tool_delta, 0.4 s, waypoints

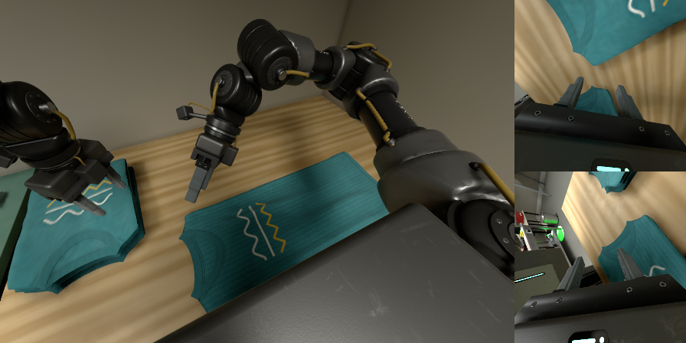R -125 315 210, -42 73 -54, -1 59 81, 60. L -330 343 208, -1 100 0, 16 0 99, 59. Base. Head -25 51. Camera 1332, 0 77 63, 100 0 0

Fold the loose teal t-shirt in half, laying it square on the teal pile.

R496476524475477498500 L500500500500500500500 B500500500
